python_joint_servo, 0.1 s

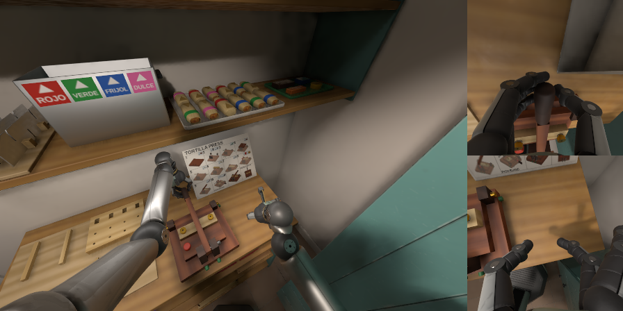R joints -3 12 -30 124 27 -85 76, 491 -111 173, 51 11 -85, 32 -95 7, 39, tips 0 -30 145, 23 102 129, 0 28 147, -23 102 129. L joints 38 -1 16 57 5 -98 102, 656 270 97, -3 -21 -98, 47 -86 17, 25, tips 0 22 144, 23 -2 144, 0 -21 147, -23 -21 146. Torso joints 936. Base. Head 0 41. Camera 139 0 811, 75 0 -66, 0 -100 0
right.servo_j([-0.057, 0.208, -0.524, 2.170, 0.479, -1.487, 1.323])
right.gripper.move(0.039)
right.move_thumb(0.000, -0.030, 0.145)
right.move_index(0.023, 0.102, 0.129)
right.move_middle(0.000, 0.028, 0.147)
right.move_ring(-0.023, 0.102, 0.129)
left.servo_j([0.667, -0.019, 0.282, 0.989, 0.082, -1.704, 1.773])
left.gripper.move(0.025)
left.move_thumb(0.000, 0.022, 0.144)
left.move_index(0.023, -0.002, 0.144)
left.move_middle(0.000, -0.021, 0.147)
left.move_ring(-0.023, -0.021, 0.146)
torso.move(0.936)
base.move(0.000, 0.000, 0.000)
head.move(-0.001, 0.717)

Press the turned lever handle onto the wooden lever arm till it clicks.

right.move_thumb(0.000, -0.029, 0.145)
right.move_index(0.023, 0.102, 0.130)
right.move_middle(0.000, 0.027, 0.147)
right.move_ring(-0.023, 0.102, 0.130)
left.gripper.move(0.035)
left.move_thumb(0.000, 0.029, 0.144)
left.move_index(0.023, -0.012, 0.145)
left.move_middle(0.000, -0.027, 0.147)
left.move_ring(-0.023, -0.027, 0.146)
